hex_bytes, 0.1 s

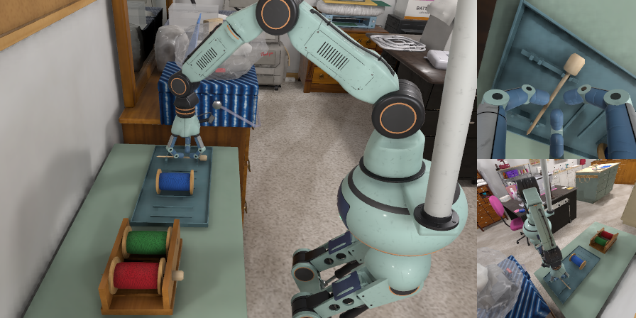R -138 631 1032, 0 100 0, 3 0 -100, 22, tips 0 -19 133, 17 9 133, -16 10 133. Camera 659, 3 52 85, 100 -5 0

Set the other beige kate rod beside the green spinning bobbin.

8007FF82E800800800D7F800800800800800800800800800
